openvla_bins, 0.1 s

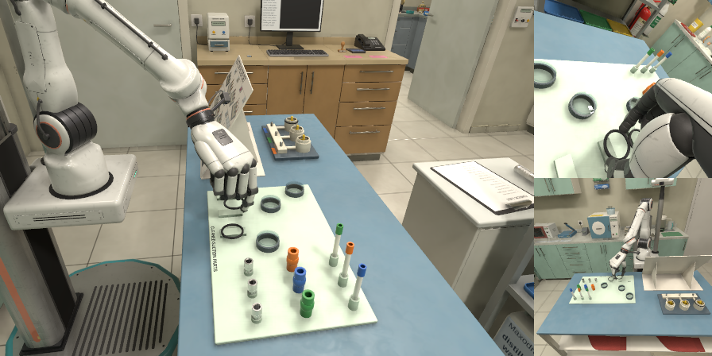R -81 51 844, -4 86 51, 76 36 -54, 28, tips 22 33 176, 22 101 178, 9 63 94, -14 59 84, -30 58 76. Base. Camera 541, 4 -85 -52

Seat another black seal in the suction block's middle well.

142 123 126 128 128 128 23 128 128 128 128 128 128 128 128 128 128 128 128 128 128 128 128 128 128
